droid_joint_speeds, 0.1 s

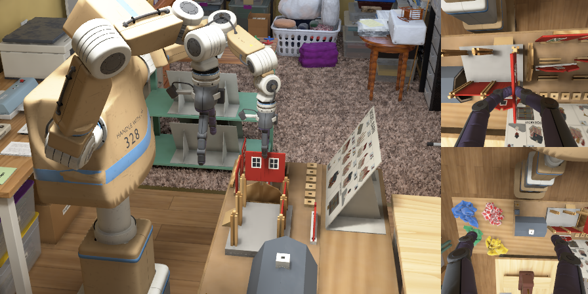R joints 158 18 -126 93 -85 61 57, 336 -234 535, 0 0 -100, 0 100 0, 126, tips 0 -74 146, 0 74 147. L joints 109 36 -120 94 -67 16 58, 422 290 239, 0 -6 -100, -1 100 -6, 0, tips 0 7 145, 0 -8 146. Torso joints 620. Base. Camera 574 -1473 1181, -15 87 -46, 99 16 -1

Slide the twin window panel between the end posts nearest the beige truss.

[0.00, 0.00, 0.00, 0.00, 0.00, 0.00, 0.00, 0.00, 0.000, 0.000, 0.000, 0.000, 0.000, 0.000, -0.25, -0.02, -0.03, -0.08, 0.16, -0.18, -0.04, 1.00, 0.000, 0.000, 0.000, 0.000, 0.000, 0.000, 0.000, 0.000, 0.000, 0.00]
